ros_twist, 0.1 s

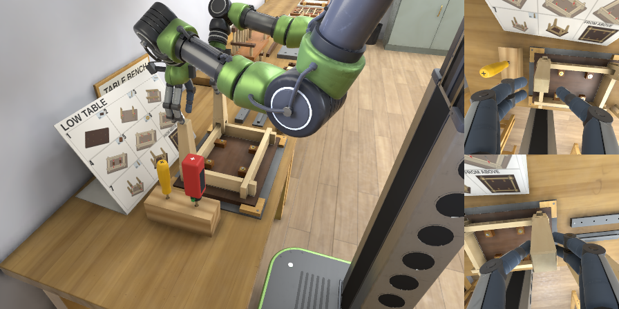R 505 -253 973, -2 -4 -100, 0 -100 4, 26, tips 0 -20 145, 12 23 146, -12 23 146. L 505 14 1017, -1 6 -100, -1 -100 -6, 45, tips 0 32 145, 12 -31 147, -12 -31 147. Base. Camera 158 624 1413, 26 -75 -61, -95 -33 0

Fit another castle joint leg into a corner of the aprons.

right_twist: {linear: {x: 0.008, y: 0.004, z: -0.031}, angular: {x: 0.00, y: 0.00, z: 0.00}}
right_gripper: {position: 0.011}
right_thumb: {thumb_x: 0.000, thumb_y: 0.000, thumb_z: 0.000}
right_index: {index_x: 0.000, index_y: 0.000, index_z: 0.000}
right_middle: {middle_x: 0.000, middle_y: 0.000, middle_z: 0.000}
left_twist: {linear: {x: 0.000, y: 0.000, z: 0.000}, angular: {x: 0.00, y: 0.00, z: 0.00}}
left_gripper: {position: 0.046}
left_thumb: {thumb_x: 0.000, thumb_y: 0.000, thumb_z: 0.000}
left_index: {index_x: 0.000, index_y: 0.000, index_z: 0.000}
left_middle: {middle_x: 0.000, middle_y: 0.000, middle_z: 0.000}
cmd_vel: {linear: {x: 0.000, y: 0.000}, angular: {z: 0.00}}
